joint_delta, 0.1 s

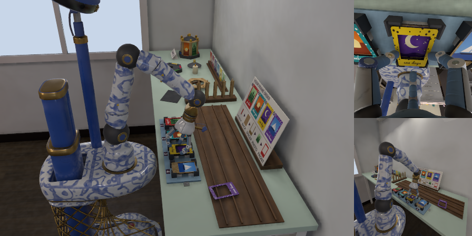R joints -33 8 -37 124 5 69 109, 332 8 51, -33 1 -94, -43 -89 14, 61, tips 0 -41 147, 34 24 146, -28 16 144. Torso joints 439. Base. Camera 206 -1128 895, 9 85 -52, 99 -11 0

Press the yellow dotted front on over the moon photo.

R502506501503503492496485t500506499i493492498m500500500 B500500500
